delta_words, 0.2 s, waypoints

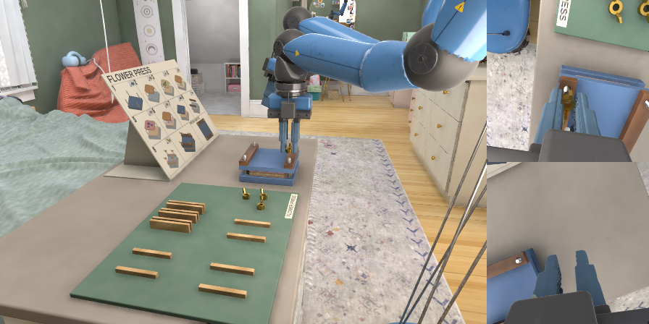R 69 200 1008, -31 94 15, 44 0 90, 20. L 102 265 791, 0 100 0, -97 1 24, 15. Base. Camera 362, -1 36 93, 100 2 0

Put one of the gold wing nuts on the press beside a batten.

R tipaway 0 L right 1 down 15 tipaway 0 close 7 B500501500
